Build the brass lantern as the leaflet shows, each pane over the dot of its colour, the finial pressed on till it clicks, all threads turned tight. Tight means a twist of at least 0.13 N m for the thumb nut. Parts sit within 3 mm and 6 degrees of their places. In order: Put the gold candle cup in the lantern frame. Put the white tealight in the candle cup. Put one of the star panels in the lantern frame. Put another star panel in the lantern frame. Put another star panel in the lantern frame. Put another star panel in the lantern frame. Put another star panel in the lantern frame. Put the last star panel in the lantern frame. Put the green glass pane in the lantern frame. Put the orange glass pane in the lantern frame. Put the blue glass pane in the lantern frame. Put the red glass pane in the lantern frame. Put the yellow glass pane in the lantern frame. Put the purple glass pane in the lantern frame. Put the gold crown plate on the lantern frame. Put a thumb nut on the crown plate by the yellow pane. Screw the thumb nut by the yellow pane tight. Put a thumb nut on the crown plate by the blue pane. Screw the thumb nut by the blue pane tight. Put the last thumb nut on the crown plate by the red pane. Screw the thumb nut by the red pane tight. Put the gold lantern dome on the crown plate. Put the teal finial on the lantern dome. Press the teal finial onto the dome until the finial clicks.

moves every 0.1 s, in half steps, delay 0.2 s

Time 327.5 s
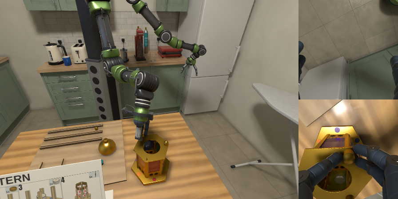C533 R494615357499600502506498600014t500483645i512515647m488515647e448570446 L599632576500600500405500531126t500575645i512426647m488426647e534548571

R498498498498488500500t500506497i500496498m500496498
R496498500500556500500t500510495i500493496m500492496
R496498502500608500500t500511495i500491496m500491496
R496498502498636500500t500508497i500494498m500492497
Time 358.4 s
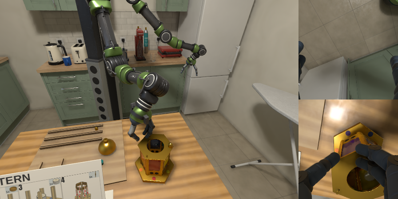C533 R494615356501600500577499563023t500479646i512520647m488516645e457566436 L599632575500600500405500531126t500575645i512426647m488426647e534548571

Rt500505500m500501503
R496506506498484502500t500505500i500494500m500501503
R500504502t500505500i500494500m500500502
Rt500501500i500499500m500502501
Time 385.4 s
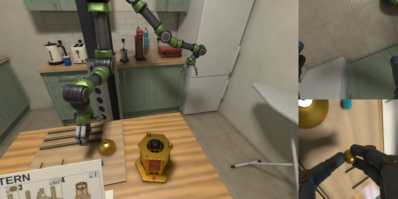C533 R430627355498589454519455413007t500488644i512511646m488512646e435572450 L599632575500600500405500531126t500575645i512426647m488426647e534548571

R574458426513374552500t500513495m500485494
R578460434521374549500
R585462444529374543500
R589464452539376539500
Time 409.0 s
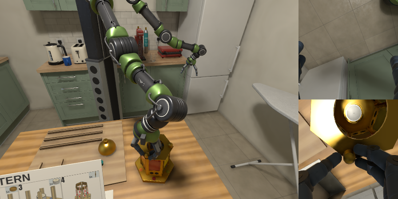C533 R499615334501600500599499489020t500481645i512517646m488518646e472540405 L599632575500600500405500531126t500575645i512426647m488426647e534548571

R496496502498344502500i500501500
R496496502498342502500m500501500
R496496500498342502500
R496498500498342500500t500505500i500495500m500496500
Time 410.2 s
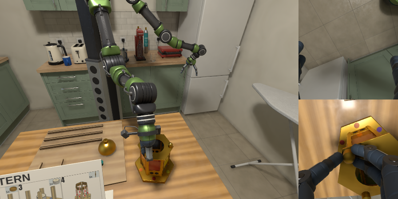C533 R499615334500600500485500599012t500484645i512513646m488513646e455563427 L599632575500600500405500531126t500575645i512426647m488426647e534548571

R496498504498654502500t500508497m500497499
R496496504498658502500t500509497i500496499
R496496504498658504500t500510496i500495498m500495498
R496496506500658504500t500511496i500494498m500494498
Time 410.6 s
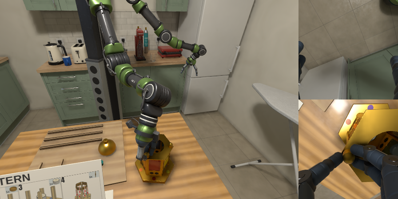C533 R499615334502600501558498582010t500485645i512512646m488512645e461558423 L599632575500600500405500531126t500575645i512426647m488426647e534548571

R496496506500658504500t500512495i500493497m500493497
R496496506502652504500t500510496i500494498m500495498
R496494506502616504500t500504499i500498500m500498500
R496494506t500499500i500501500m500501500
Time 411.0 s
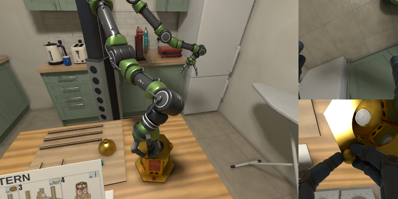C533 R499615334501600499600499500009t500485645i512511646m488512645e471542407 L599632575500600500405500531126t500575645i512426647m488426647e534548571

R496496504500490502500t500498500i500502500m500503500
R496498504500422500500t500497500i500503500m500504500
R496496504500374500500t500497500i500503500
R496496504500352500500m500502500
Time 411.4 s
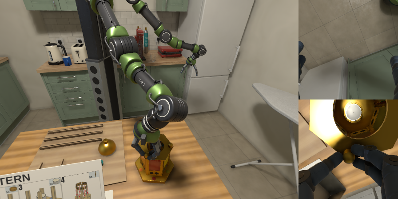C533 R499615334500600500599500487014t500483645i512513646m488514645e472539404 L599632575500600500405500531126t500575645i512426647m488426647e534548571

R496496502500344502500t500499500i500503500m500501500
R496496502498342502500i500503500m500502500
R496496500498342502500i500503500m500502501
R498498500498342500500t500503500i500497500m500499501
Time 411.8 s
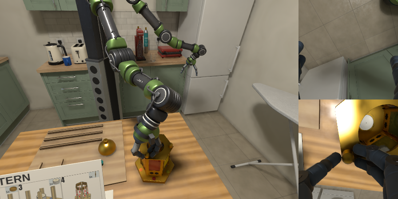C533 R499615334501600501577499563019t500481645i512517646m488517646e466554418 L599632576500600500405500531126t500575645i512426647m488426647e533548571

R498498500498344500500t500504501m500497501
R498498500496350498500t500504500m500496500
R498496498496388498500t500499500i500496500m500495500
R498496498496438498500t500503499i500501500m500499500
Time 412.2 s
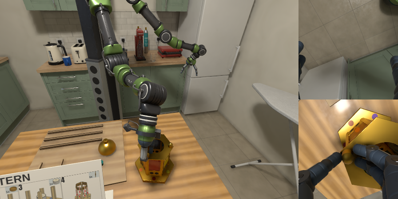C533 R499615334500600502503498600015t500482646i512514646m488515647e457561426 L599632575500600500405500531126t500575645i512426647m488426647e534548571

R498496500498510500500t500506498i500498499m500497499
R496498502500572500500t500511496i500495498m500494497
R496498504500618500500t500513495i500492497m500492496
R496498504500642500500m500493497
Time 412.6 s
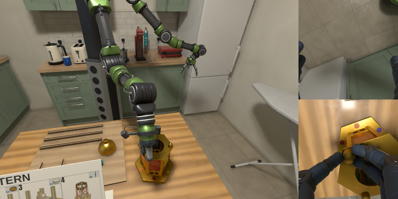C533 R499615334500600501489499599011t500485645i512512646m488512646e456562427 L599632575500600500405500531126t500575645i512426647m488426647e534548571

R496496504498654502500t500512495
R496496504498658502500
R496496506498658504500
R496496506498658504500
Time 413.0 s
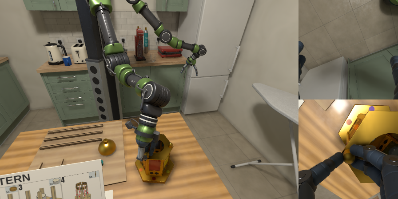C533 R499615334502600501563498578008t500486645i512511645m488511645e463557421 L599632575500600500405500531126t500575645i512426647m488426647e534548571

R496496506500658504500
R498494506500658504500t500510496m500495498
R496494508502626504500t500505498i500498499m500498499
R496494506502582504500t500499500i500501500m500501500
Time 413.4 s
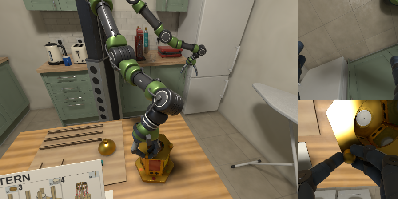C533 R499615334501600499600499504008t500486644i512511645m488511645e471543407 L599632575500600500405500531126t500575645i512426647m488426647e534548571

R496494506t500498500i500502500m500502500
Rt500497500i500503500m500503500
Ri500503500
Rt500498500m500502500
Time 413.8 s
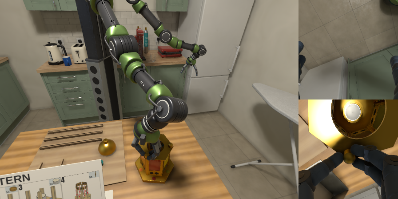C533 R499615334500600500595500469013t500483645i512513645m488513645e473534401 L599632575500600500405500531126t500575645i512426647m488426647e534548571

Rt500499500
hold
R498498502500486500500
R498498502500442498500
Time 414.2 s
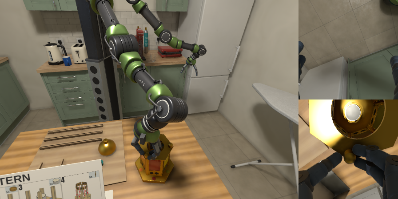C533 R499615334500600500595500469016t500482645i512515645m488515645e473534400 L599632576500600500405500531126t500575645i512426647m488426647e533548571

R498498502500396498500i500501500m500501500
R496498504500362498500t500499501i500502501m500502501
R494496502498348500500i500503501m500503501
R494496502498344502500
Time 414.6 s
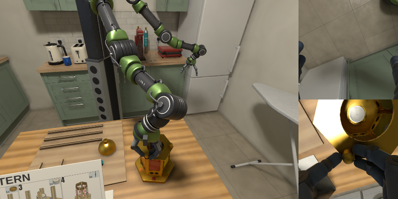C533 R499615334501600501600499501017t500482645i512515645m488516645e472540405 L599632575500600500405500531126t500575645i512426647m488426647e534548571

R496496502498342502500t500499500
R498496502498342502500i500502501
R498498500498342500500t500505500i500496501m500496501
R498498500496346498500t500505500m500496500
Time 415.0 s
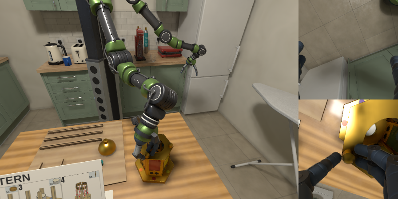C533 R499615334500600502557498582021t500480645i512518646m488518646e463557421 L599632576500600500405500531126t500575645i512426647m488426647e534548571

R498496498496358498500t500502500i500494500m500495500
R500496498496402498500t500501499i500499499m500499499
R500496498496458500500t500505498i500497499m500497499
R498498500498530500500t500510497i500495498m500495498
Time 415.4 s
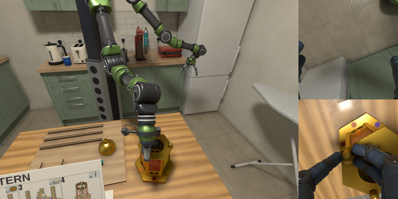C533 R499615334500600501483499598014t500482646i512513647m488514646e455562427 L599632575500600500405500531126t500575645i512426647m488426647e534548571

R496498504500588500500t500513495i500491497m500491497
R496498504500628500500
R496498504500648500500t500512495i500492497m500492497
R494498504498656502500i500493497
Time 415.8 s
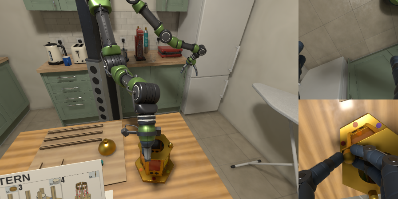C533 R499615334500600501502499600009t500485645i512511646m488512646e456562427 L599632575500600500405500531126t500575645i512426647m488426647e534548571

R496496504498658502500
R496496506498658504500
R496496506500658504500
R496496506500658504500
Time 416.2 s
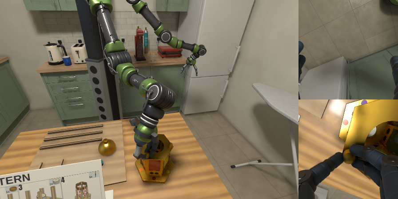C533 R499615334502600501575498566008t500486645i512511646m488511645e464556420 L599632575500600500405500531126t500575645i512426647m488426647e534548571

R496496506500650504500t500509496i500495498m500495498
R496494506500612504500t500503499i500498499m500498499
R496494506502560504500t500499500i500501500m500501500
R496496504502482502500t500498500i500502500m500502500
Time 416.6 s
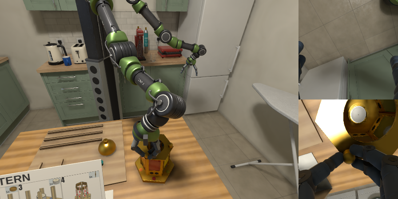C533 R499615334501600499598499481009t500485645i512511646m488511645e472538403 L599632575500600500405500531126t500575645i512426647m488426647e534548571

R496496502500416500500t500497500i500503500m500503500
R496498502500370500500t500497500i500503500m500503500
R496496502500350500500
R496496502498344502500i500503500m500502500
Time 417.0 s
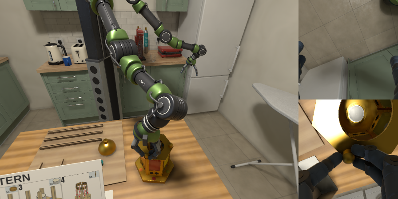C533 R499615334501600500600499497015t500482645i512513646m488514646e472539404 L599632575500600500405500531126t500575645i512426647m488426647e533548571

R496496502498342502500i500503500m500503500
R496496502498342500500i500503501m500503501
R498496500498342500500t500503501i500497501m500498501
R498498500498344500500t500504501
